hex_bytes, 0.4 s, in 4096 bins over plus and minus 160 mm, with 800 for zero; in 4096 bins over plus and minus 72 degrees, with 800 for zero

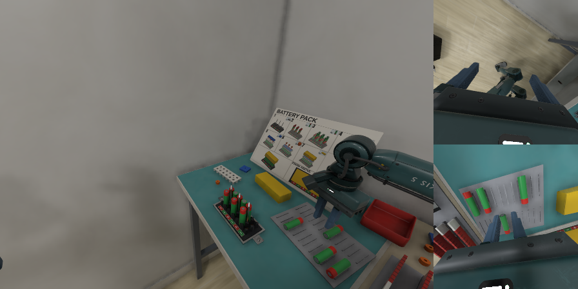R 290 370 321, -3 100 2, -38 -3 92, 24. L -428 306 130, 0 100 0, 69 0 72, 110. Base. Head 14 25. Camera 447, 0 42 91, 100 0 0

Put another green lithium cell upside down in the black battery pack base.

76D78A8858237547DCC85800800800800800800000800800800800800
